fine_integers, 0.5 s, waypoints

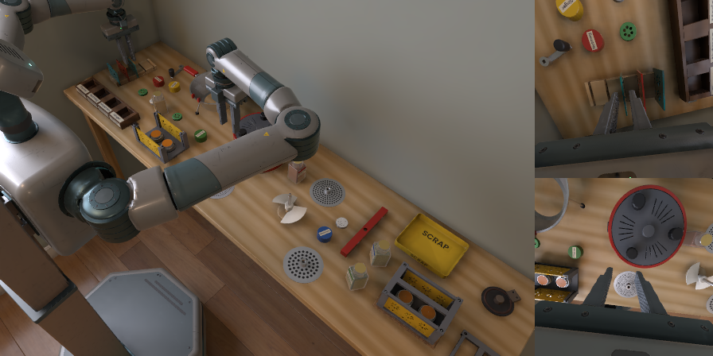R 566 -98 181, 0 0 -100, -8 -100 0, 46. L 669 550 78, -1 0 -100, -98 20 1, 22. Base. Camera -115 -799 1117, 49 39 -78, 63 -78 0
56555,-9797,18115,31379,-1316,64,4640,66855,55007,7760,19786,-24330,-80,2212,0,0,0

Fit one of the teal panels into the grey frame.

56534,-9856,18153,31376,-1197,46,4640,66874,55027,6577,19794,-24353,-63,2212,-13,7,5
